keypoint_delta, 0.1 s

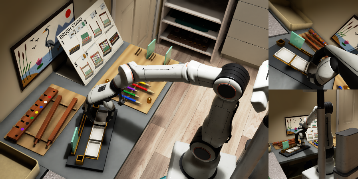R -73 1185 934, 7 99 -7, -98 9 15, 48, tips 22 34 176, 34 102 178, 9 103 177, -14 61 79, -31 60 72. Base. Camera 2159, 5 73 69, 100 -7 0

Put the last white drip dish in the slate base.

R501513504487500501516499498t503529492i498483496m499487496r500500500l501500500 B500500500
